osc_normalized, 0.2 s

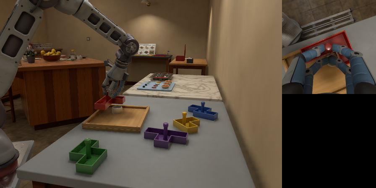R 750 263 105, -29 30 -91, 73 69 0, 13, tips 18 -15 145, 18 14 145, -18 5 142, -18 -5 142. Camera 611 -798 360, 25 94 -23, 97 -26 0

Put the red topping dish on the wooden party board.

[0.007, 0.005, -0.004, 0.000, 0.000, 0.000, 1.00, 0.000, 0.000, 0.000, 0.000, 0.000, 0.000, 0.000, 0.000, 0.000, 0.000, 0.000, 0.000]
